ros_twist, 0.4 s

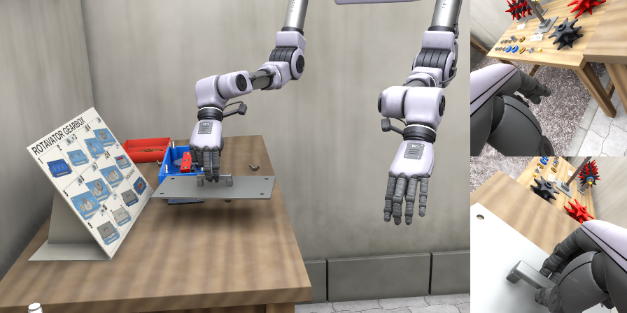R 595 -223 935, 0 0 -100, 92 40 0, 10, tips 15 35 124, 22 60 126, 5 60 125, -12 42 57, -27 39 52. L 595 243 929, 0 0 -100, -100 0 0, 96, tips 15 12 123, 26 -105 124, 5 -106 125, -16 -106 122, -40 -102 103. Base. Camera 1641 519 1369, -80 -52 -29, -53 85 -5

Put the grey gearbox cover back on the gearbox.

right_twist: {linear: {x: -0.037, y: -0.046, z: 0.108}, angular: {x: 0.00, y: -0.02, z: -0.44}}
right_gripper: {position: 0.000}
right_thumb: {thumb_x: 0.003, thumb_y: -0.001, thumb_z: -0.001}
right_index: {index_x: 0.000, index_y: 0.000, index_z: 0.000}
right_middle: {middle_x: 0.000, middle_y: 0.000, middle_z: 0.000}
right_ring: {ring_x: 0.000, ring_y: 0.002, ring_z: 0.000}
right_little: {little_x: -0.001, little_y: 0.002, little_z: -0.003}
left_twist: {linear: {x: 0.000, y: 0.000, z: 0.000}, angular: {x: 0.00, y: 0.00, z: 0.00}}
left_gripper: {position: 0.096}
left_thumb: {thumb_x: 0.000, thumb_y: 0.000, thumb_z: 0.000}
left_index: {index_x: 0.000, index_y: 0.000, index_z: 0.000}
left_middle: {middle_x: 0.000, middle_y: 0.000, middle_z: 0.000}
left_ring: {ring_x: 0.000, ring_y: 0.000, ring_z: 0.000}
left_little: {little_x: 0.000, little_y: 0.000, little_z: 0.000}
cmd_vel: {linear: {x: 0.000, y: 0.000}, angular: {z: 0.000}}
